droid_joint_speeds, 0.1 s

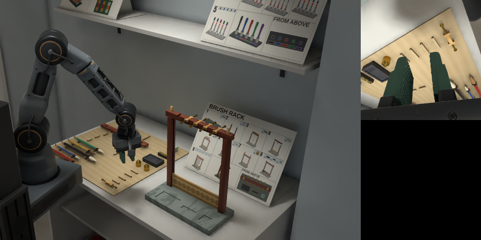R joints 55 12 133 13 37 64, 267 -250 161, 10 8 -99, -78 62 -3, 25. Torso joints 496. Base. Camera -915 -1003 986, 82 37 -43, 42 -91 2

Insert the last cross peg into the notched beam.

[-0.16, 0.39, 0.23, 0.12, -0.49, -0.70, 0.74, 0.000, 0.000, 0.000, 0.00]
